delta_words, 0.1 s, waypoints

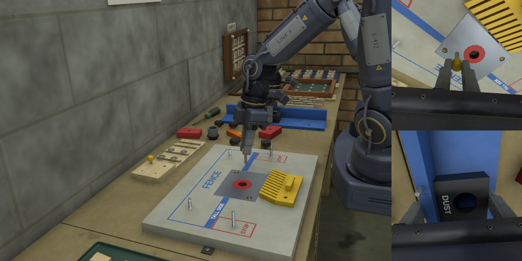R 290 476 1387, 0 100 0, -39 0 -92, 88. L 113 393 882, -17 99 -3, 20 0 -98, 16. Base. Camera 503, -2 35 94, 100 6 0

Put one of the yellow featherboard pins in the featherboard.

R left 1 up 1 tipaway 0 close 10 L right 56 near 24 ccw 8 close 16 B500500500
